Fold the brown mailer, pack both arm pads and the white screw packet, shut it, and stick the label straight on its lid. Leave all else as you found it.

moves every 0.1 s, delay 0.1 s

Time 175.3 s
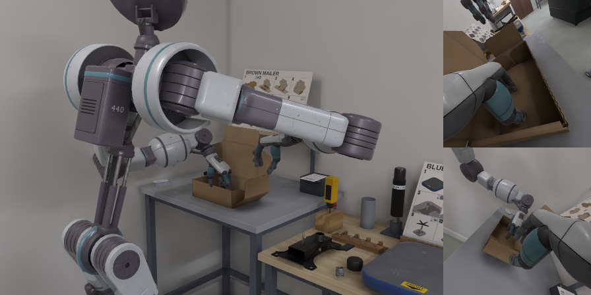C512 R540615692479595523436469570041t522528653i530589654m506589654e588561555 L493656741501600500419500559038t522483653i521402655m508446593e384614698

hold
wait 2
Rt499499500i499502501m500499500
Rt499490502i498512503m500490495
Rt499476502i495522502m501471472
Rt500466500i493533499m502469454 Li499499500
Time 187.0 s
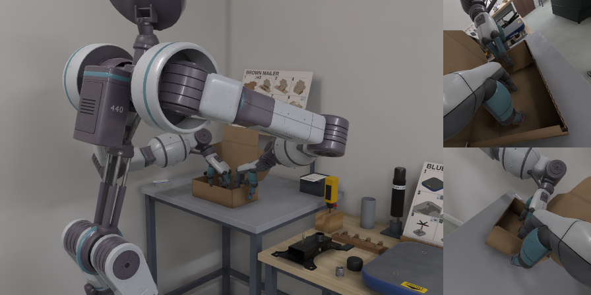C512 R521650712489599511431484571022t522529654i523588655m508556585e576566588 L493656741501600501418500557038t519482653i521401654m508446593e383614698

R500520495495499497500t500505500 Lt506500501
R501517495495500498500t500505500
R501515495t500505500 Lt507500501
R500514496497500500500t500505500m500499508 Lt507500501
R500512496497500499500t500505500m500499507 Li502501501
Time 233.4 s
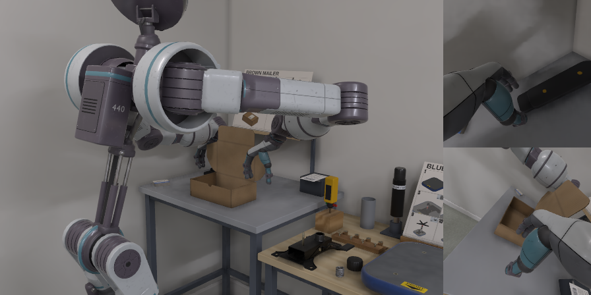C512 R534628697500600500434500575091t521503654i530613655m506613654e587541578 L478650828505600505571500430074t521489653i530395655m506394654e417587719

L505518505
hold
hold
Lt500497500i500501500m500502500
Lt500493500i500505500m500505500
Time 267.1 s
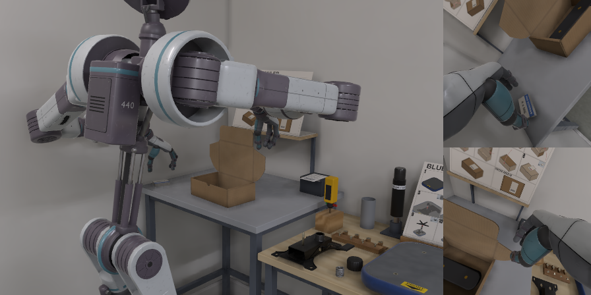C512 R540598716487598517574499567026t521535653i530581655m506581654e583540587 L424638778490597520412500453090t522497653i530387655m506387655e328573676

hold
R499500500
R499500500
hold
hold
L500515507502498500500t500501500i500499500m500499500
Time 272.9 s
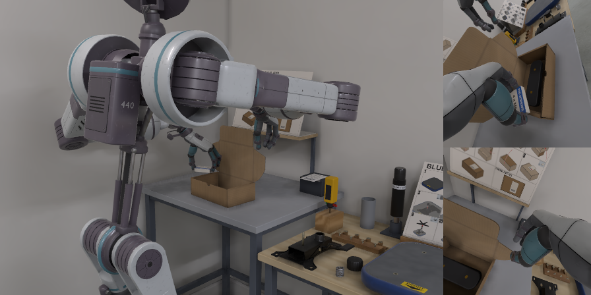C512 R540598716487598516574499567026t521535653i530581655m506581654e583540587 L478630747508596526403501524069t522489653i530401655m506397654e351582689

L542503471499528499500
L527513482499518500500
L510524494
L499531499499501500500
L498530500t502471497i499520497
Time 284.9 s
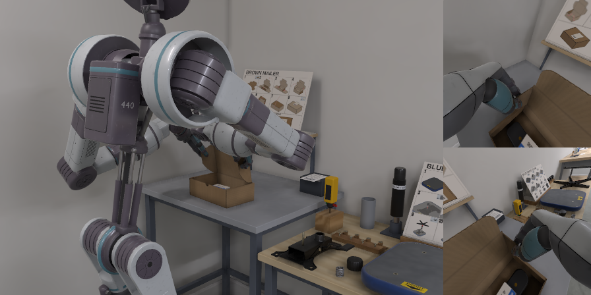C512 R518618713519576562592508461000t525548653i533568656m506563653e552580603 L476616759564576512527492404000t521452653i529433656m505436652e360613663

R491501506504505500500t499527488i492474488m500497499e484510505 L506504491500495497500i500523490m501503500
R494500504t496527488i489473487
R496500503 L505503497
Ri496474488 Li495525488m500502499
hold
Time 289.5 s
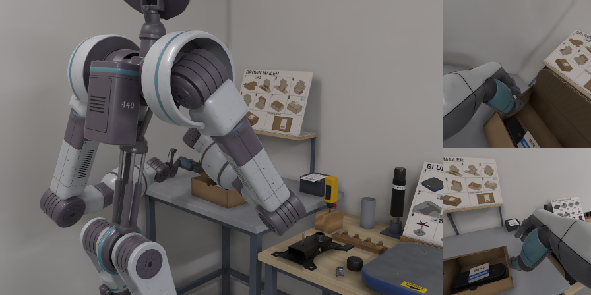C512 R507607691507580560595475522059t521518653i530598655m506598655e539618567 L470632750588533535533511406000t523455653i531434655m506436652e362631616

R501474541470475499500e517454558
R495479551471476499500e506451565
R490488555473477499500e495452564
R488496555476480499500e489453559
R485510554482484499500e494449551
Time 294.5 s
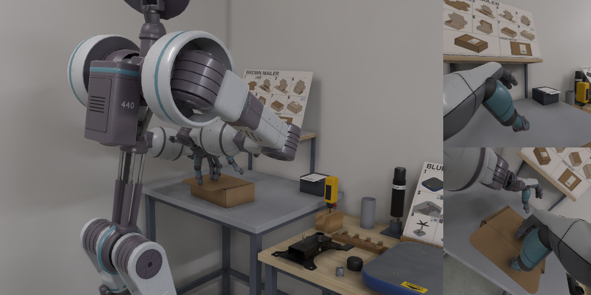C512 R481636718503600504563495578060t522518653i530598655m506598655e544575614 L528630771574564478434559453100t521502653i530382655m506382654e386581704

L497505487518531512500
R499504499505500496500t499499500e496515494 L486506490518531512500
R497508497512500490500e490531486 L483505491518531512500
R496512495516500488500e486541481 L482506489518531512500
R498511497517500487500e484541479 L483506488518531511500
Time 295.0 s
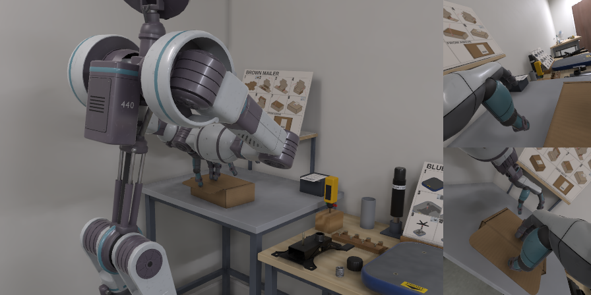C512 R481638718512598514562482577059t521519653i530598655m506598655e542581611 L522634765544585471414549514099t521502653i530382655m506382654e402568712

R500513498517500486500e482541478 L482507489518531512500
R501513499518501485500t501499500e480540477 L483508489518531512500
R494507497516504487500e474536482 L482513488515526510500
R484499493513507489500e465531489 L482520487511519508500
R478494489512507490500e465527492 L486518490506511505500
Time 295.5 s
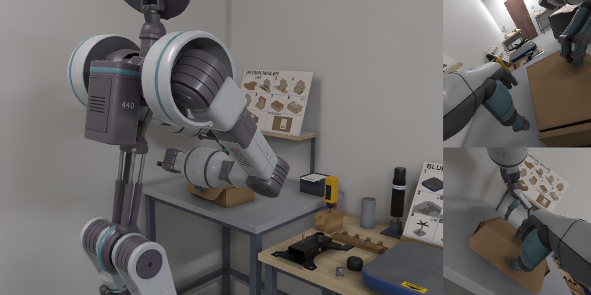C512 R480640717533586539556449565060t520518653i530598655m506598655e532600601 L512639760516598485428522565099t521502653i530382655m506382654e411559716

R478491487512505489500e471523490
R481492484512502489500t502499501e477521487
R482493483510501491500e480520485
R488496488507501494500t501500500e486514489
R494499495503500497500t499501500
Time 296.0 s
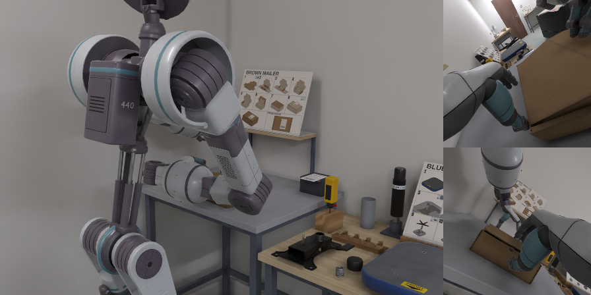C512 R470636710549571551550430551061t522517654i530598655m506598655e519612595 L509643758512598488431517571099t521502653i530382655m506382654e411559716

hold
hold
L500502499
hold
R501500500
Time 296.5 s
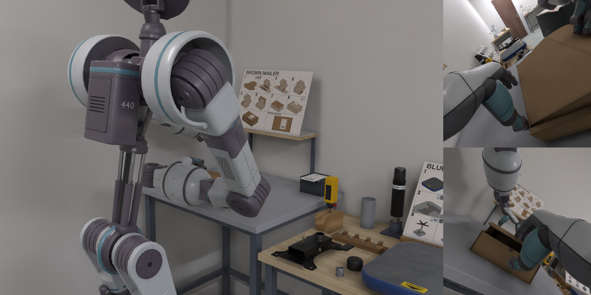C512 R469636710550569552548428550060t521518654i530598655m506598655e517614594 L509643758512598487431517571099t521502653i530382655m506382654e411559716

R501500500 L500501500
hold
hold
hold
R502491499500501500500e496505495 L500500498500501500500
R503482499e493509490 L501501496
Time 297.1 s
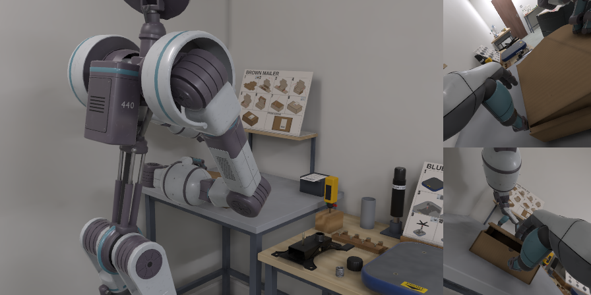C512 R470636710550569552548428550060t521518654i530598655m506598655e517614594 L509643758512598487431517571099t521502653i530382655m506382654e411559716

R503478498500501500500e490511488 L502501495500502500500
R503479498e490510489 L502501496
R504479498500501500500e494506495 L501501497
R504481499e499500501
R502487500501501499500
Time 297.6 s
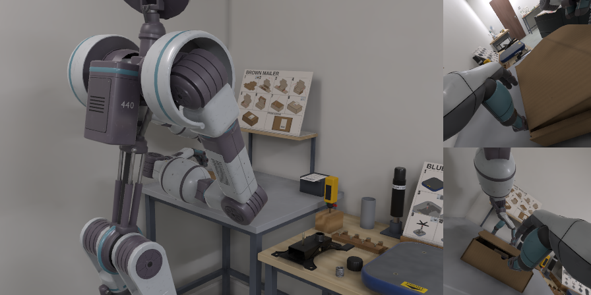C512 R471625709550570551549429550060t521518654i530598655m506598655e513618589 L510643756512598487433517572099t521502653i530382655m506382654e411560716

L500499501
hold
hold
hold
hold
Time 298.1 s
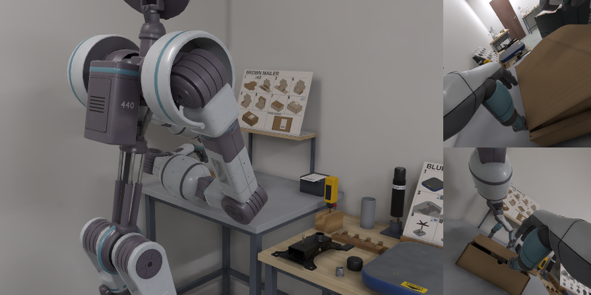C512 R472622709551569551549428549060t521518654i530598655m506598655e514618589 L510643756512598487433518572099t521502653i530382655m506382654e411560716

hold
L500500501
hold
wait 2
R502501502
R505502504
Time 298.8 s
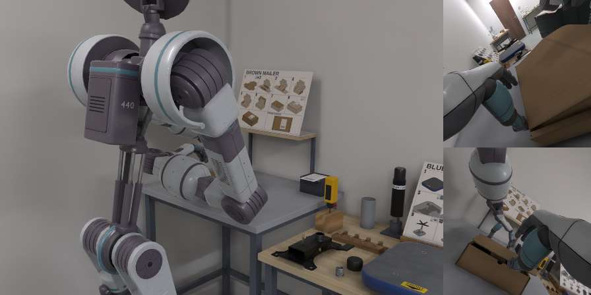C512 R472622709551569551549428549060t521518654i530598655m506598655e514618589 L510643756512598487433518572099t521502653i530382655m506382654e411559716

R506502505
R506501505
R505501506
R506502506
R509503507
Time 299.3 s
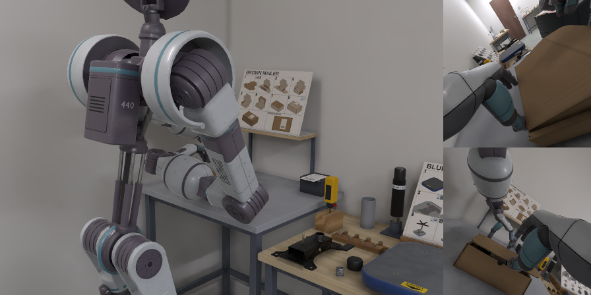C512 R475623712551569551549428549061t521517654i530598655m506598655e514617590 L510643756512598487433517572099t521502653i530382655m506382654e411559716

R512505509e506496503 Lt501500500
R514506511t501502500
R514507512t501506499
R515507512t502509499 Lt503500501i502499500
R515507512t502512499
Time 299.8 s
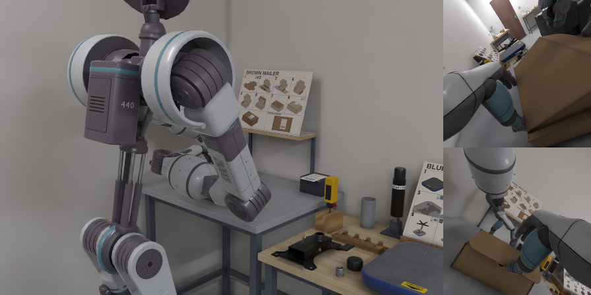C512 R480625716551570550550429549068t520510653i530598655m506598655e516616590 L510643756512598487433518572100t519502653i528383655m506382654e412559716

R515506512t502512499 Lt504500501i503499500
R514506512t502511500e506495504
R514506512t502509500e508494505
R512505511t502507500e511491507 Lt502496501i501502500m500502500
R508504507e509492506 Lt501492501i500505501m500503500
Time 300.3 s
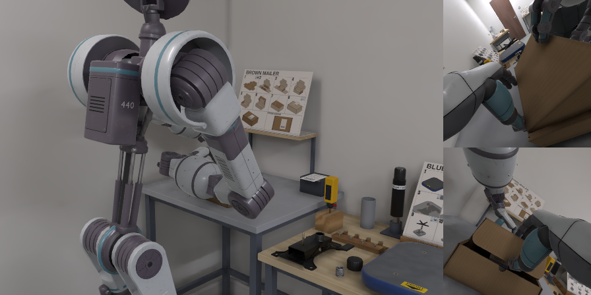C512 R487628722551570550550428549059t521519653i530599655m506598655e519614592 L510643756512598487433517572101t520504653i530382655m506382654e412559716

R504501503t502504500 Lt501491501i500506501
hold
Lt501497500i500502500
R502501501499500501500t502502500 Lt501501500i501499500m500499500
R506501505494499506500t502501500e511489508 Lt501503500m500498500
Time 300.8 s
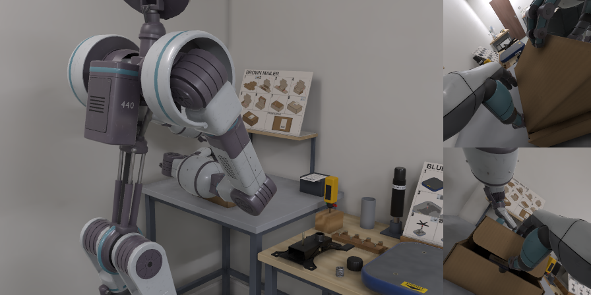C512 R489629723551570551549428549057t522521653i530599655m506598655e521612593 L510643756512598487433517572090t520496654i529386655m506385654e411559716

R510502509489499511500t501500500e521477517 Li501498500
R512502510486499513500e524470521 Lt501503500
R509505508485500514500e522470520
R506506505485500514500t500500501e521470520
R504507504485500514500e519470519 Lt501500500i501499500
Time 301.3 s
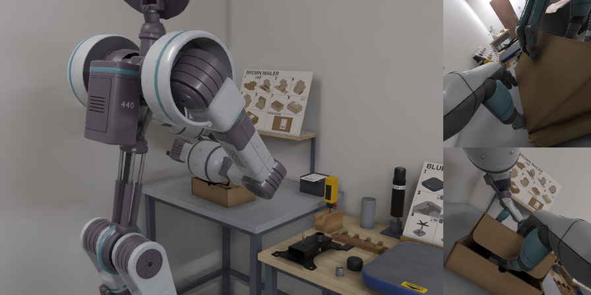C512 R492631726535587535561451562060t522519653i530599655m506598655e530602601 L510643756512598487433517572095t520499654i529385655m506383654e411559716

R504508503485500515500t500502500e515474515 Lt502498500i501500500m500501500
R503508503485500515500i500498500e512476513
R501508501485500515500t500504500i500499500e512474513
R499507499485500514500t500507499i500497499m500498499e512473513 Lt501500500
R496508496487500512500t500508499i500497499m500497499e508482509 Lt501502500i501499500m500499500
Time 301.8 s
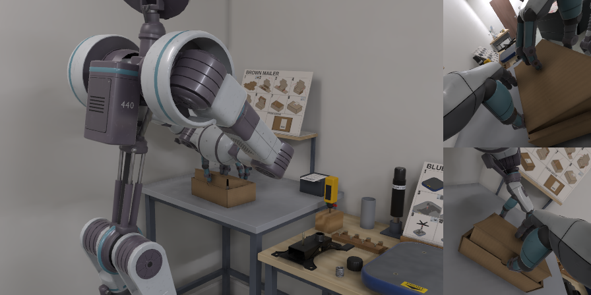C512 R492635726511599512570484570063t522515654i530598655m506599654e537588609 L510643756512598487433517572093t520498654i529385655m506384654e411559716

R492510493490500510500t499508499i500496500e505489506
R490512491t499508499i500495500m500496500e504492504 Lt501502500i500498500
R491511492t499496501i500501501m500501501e502495501 Lt501502499
R494509494i500503500
Rt500494500 Lt500503499i500499499m500499500
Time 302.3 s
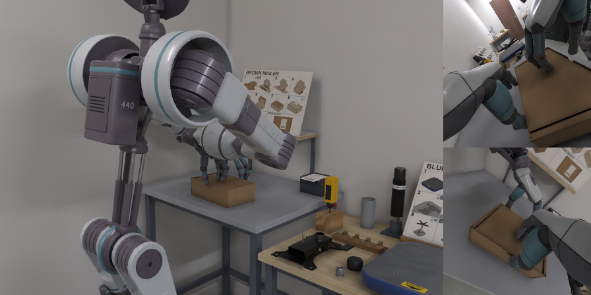C512 R487639722501600502571498571055t521522653i529597655m506597654e540581612 L510643756512598487433517572096t521500654i530383655m506383654e411559716

R499505499498499501500t500498500 Lt500502500
Lt500502500
R500505500i501499500 Li501498500
hold
R500503500t500502500m500499501 L500497501
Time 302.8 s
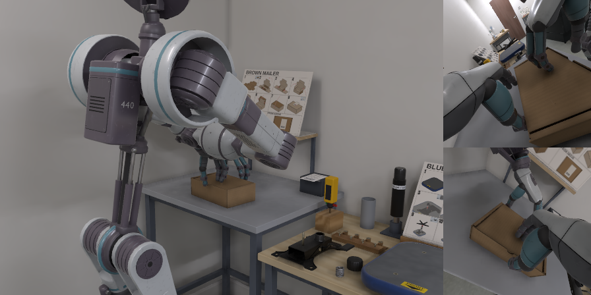C512 R487639722501600501570498571061t521518653i529600654m506599654e540581612 L510643756512598487433517572100t521502653i530382655m506382654e411560715

R500493500t500506499i500495500m500495500 L502484503
R503483500500500500500t500509500i500491500m500492500 L502470506501499500500
R522480503505500495500t500511500i500489500m500489500 L500463508503499502500i500501500
R543486504509500490500t500510500i500489500m500489500e526488489 L495467509505499505500
R554493503512500488500t500505500m500494500e531490484 L489472512508500508500
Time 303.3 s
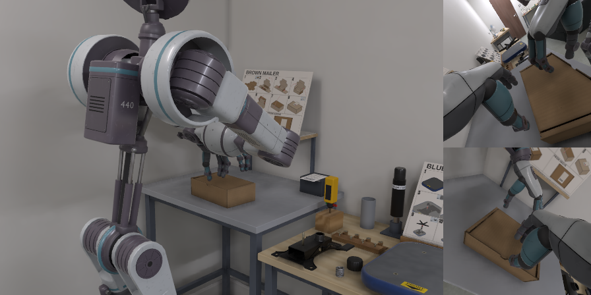C512 R493633723506600505570492571042t521528653i530590654m506589655e543579612 L509631759510599490432514572100t521502653i530382655m506382654e408554717

R556496503514500487500i500498500m500499500e530492480 L485473516511500511500
R555498504515500486500t500499500i500499500m500499500e526495479 L483474517512500512500
R554501503516500485500t500502500i500497500m500496500e523497479 L483476516511500511500
R553505501515500485500t500501500i500499500m500499500e521500479 L488487510507500507500
R555506501515500485500t500508498i500496499m500498499e518501480 L496494504
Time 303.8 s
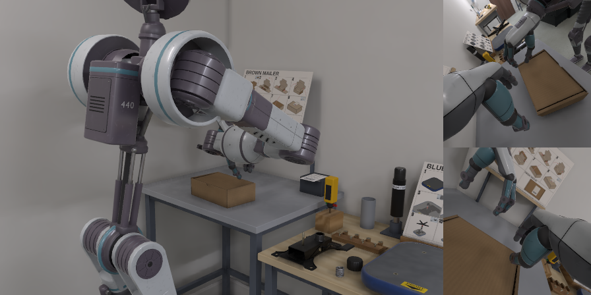C512 R523631726530590530564457564032t521531653i530584654m506583655e557575602 L501618767492599509432488572100t521502653i530382655m506382654e403541720

R555509502515500486500t500502500i500498500m500499500e515503481 L500500500500500501500
R556512503514500486500t500503500e511504483
R555513503513500487500t501505499i500497499m500497499e508506486 L501501500
R554513504513500488500t500500501i500499500m500499500e505506489
R554516503512500489500t500503500i500498500m500499500e502507492
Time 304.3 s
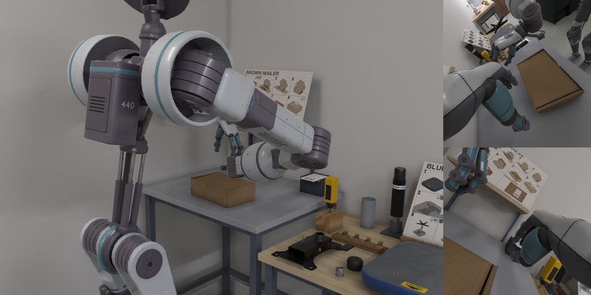C512 R553635728551570550550429550023t522537652i530580654m506581654e565576593 L500618768491599510432486572100t521502653i530382655m506382654e403540721

R554516504511500490500t499497501i500502501m500501501e498508495
R554516505510500491500t500498500e495508499
R551516505509500492500i500501500e492509502
R532510503505500494500
R511504501
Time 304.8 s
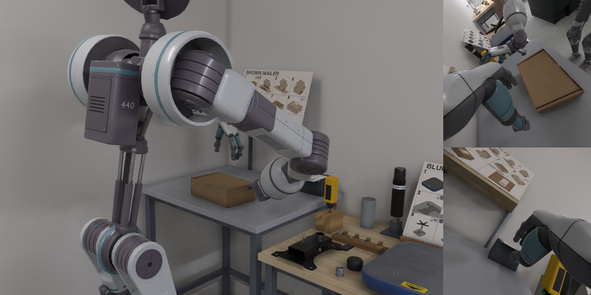C512 R582642730561551561536414536026t521535653i530581654m506581655e563580591 L500618767490599510432486572100t521502653i530382655m506382654e403540721

hold
hold
R500501500
hold
hold
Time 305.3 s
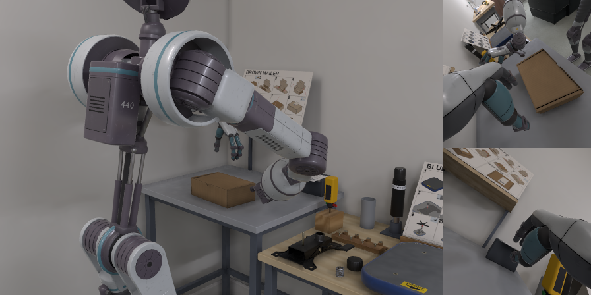C512 R582642730562550561535413536026t521535653i530581654m506581655e563581591 L500618767491599510432486572100t521502653i530382655m506382654e403540721

L500501500
hold
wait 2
R509503509
R519505519
R523505524
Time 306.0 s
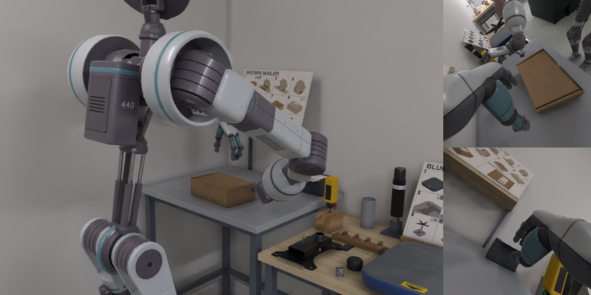C512 R584642732562550561535413536026t521535653i530581654m506581655e562581592 L500618767491599510432486572100t521502653i530382655m506382654e403540721

R520504522e481499521
R512502514e487498515
R505499505e495499506
Re500501500
Rt500502500m500498500
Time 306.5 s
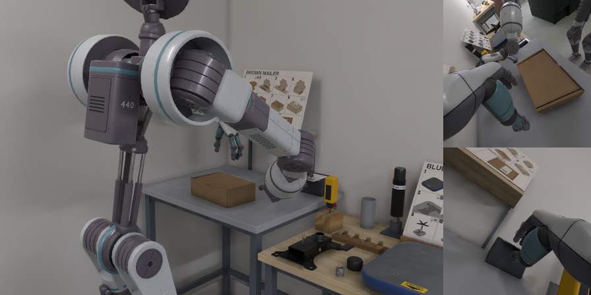C512 R592644740562550561535413536026t521535653i530581654m506582655e555581600 L500618768491599510432486572100t521502653i530382655m506382654e403540720

Rt500505500i500496500m500495500
hold
Rt500504500m500495500
Rt500504500i500496500m500495500
R500500500t500504500i500496500m500495500
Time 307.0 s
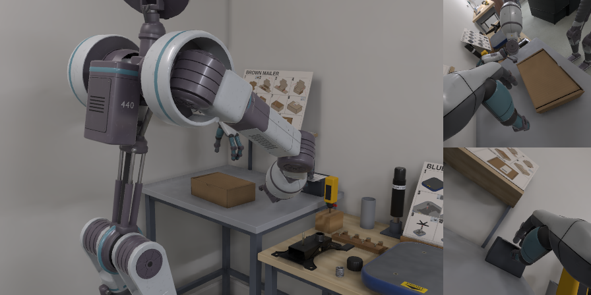C512 R592644740562550561535414536017t522539653i530577654m506577655e555581600 L500618768490599510432486572100t521502653i530382655m506382654e403540721

Rt500504500i500496500m500495500
Rt500504500i500496500m500495500
Rt500504500i500496500m500500499
Rt500504500i500496500
Rt500504500i500498500
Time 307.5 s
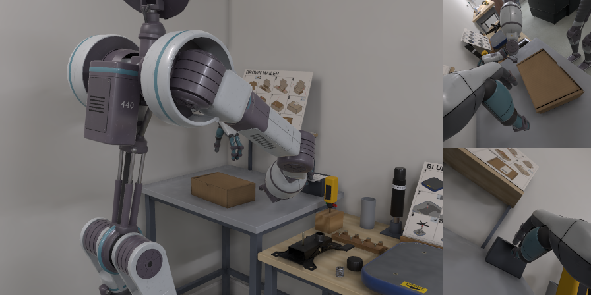C512 R592643740562550561535413536006t522545653i530572654m506572655e555581600 L500618767491599510432486572100t521502653i530382655m506382654e403540720

Rt499504500i500501500
Rt499504500
Rt500504499i500495499m500499500
Rt500504498
Rt500506497i500492498m500497499
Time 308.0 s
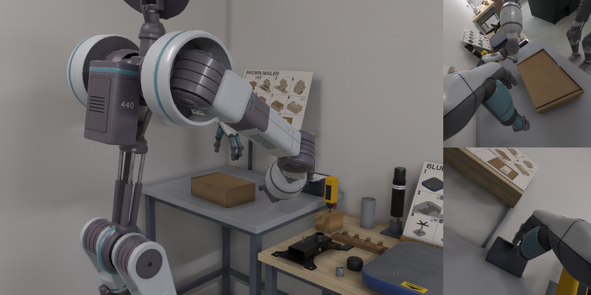C512 R592644740562550561535413536003t522549654i530573655m506573654e555581600 L500618767491599510432486572100t521502653i530382655m506382654e403540721

hold
hold
Rt500506498
R499500499t501507498i500493498
R496495496t501508498i500492498
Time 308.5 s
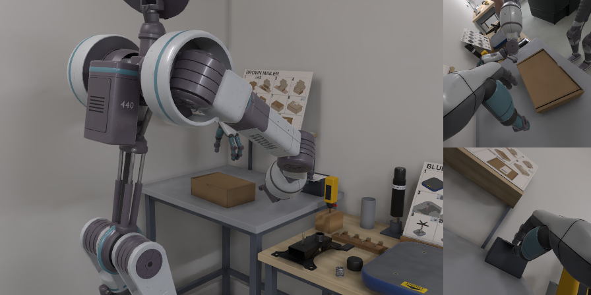C512 R592643740562550561535413535001t522550652i530571655m506572654e555581600 L500618767491599510432486572100t521502653i530382655m506382654e403540720

R492490492t501508497i499492497m500497499
R487486488t500508497i499490496
R486482487t500508497m500496499
R488477487501501500500t500509497e519489488
R486475487t501510497i500493498e520487487
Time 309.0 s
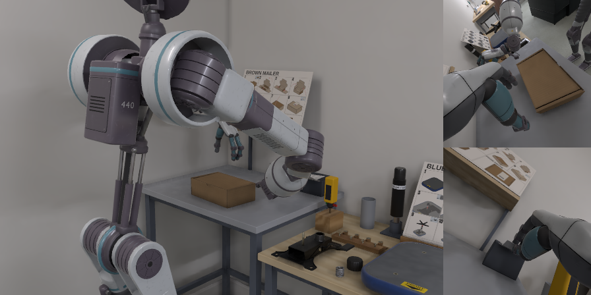C512 R588638736562550561535414536000t522552652i530568654m506571654e561579595 L500618767491599510432486572100t521502653i530382655m506382654e403540721

R485475486t501511496i500492497m500496498e519488486
R484474487e516489487 L501500501
R471481491t501512496i499490497e505495495
R457492495500501500500t501513495i499490496m500495498e494504504
R449497498e488509510
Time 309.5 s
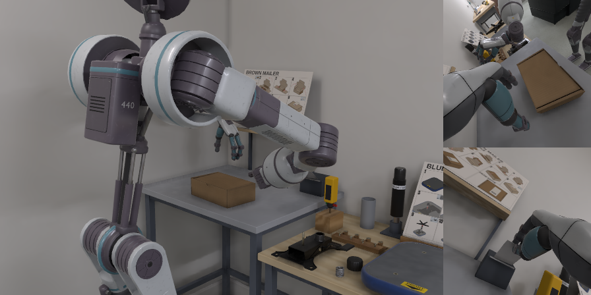C512 R578626729562550561536413535000t522553652i530568654m506570654e569574589 L501618768491599510432486572100t521502653i530382655m506382654e403540721

R449496500t501515494i500489495e486509512
R450496499500502500500t502516494i500488496m500495498e484509513
R451496499e482509514
R450497498t502518493i500487495m501494497e480510515
R450496498500501500500e479510515
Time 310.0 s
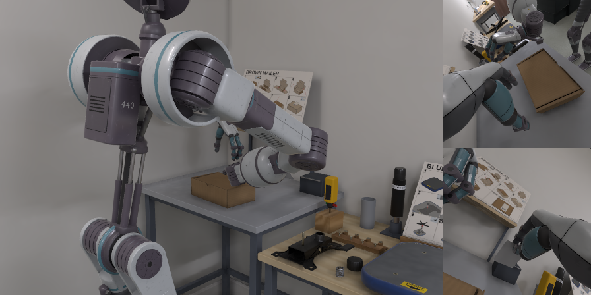C512 R552624728563550559537414534000t522553652i530567654m505570654e562578595 L500618768491599510432486572100t521502653i530382655m506382654e403540721

R450496499500502500500e477509516
R450497499e476510517
R450497499e475510517
R451497498500501500500e473509516
R451495498500502500500e469517512
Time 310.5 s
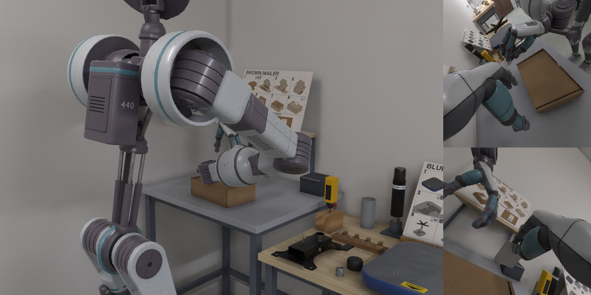C512 R526622727564550558537414534000t522553652i530567654m506570653e551583603 L500618768490599510432486572100t521502653i530382655m506382654e403540721

R450496498e463531502 L500500498
R450498498500501500500i499486494m500493497e457543494 L500507489
R454497499501501499500e455542491 L501508480
R470507498501501499500e463535488 L501510475
R487518497e474529485 L501511474
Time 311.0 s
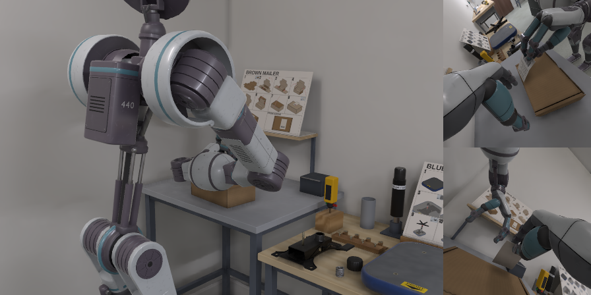C512 R500620727565551556538414533000t522553652i531567654m506569653e531599603 L501620763490599510432486572100t521502653i530382655m506382654e401540720

R495523495e482524483 L502511474
R493523493e485519486 L503511476
R491522491e484518486 L501507485
R491520492e483518485
R493514494e488513489
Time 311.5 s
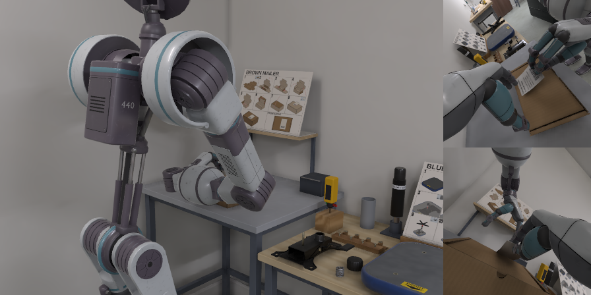C512 R494631724566550556538413533000t522553652i531567654m506569654e520611596 L502625751490599510432486572100t521502653i530382655m506382654e396542720

hold
hold
hold
hold
R500500500
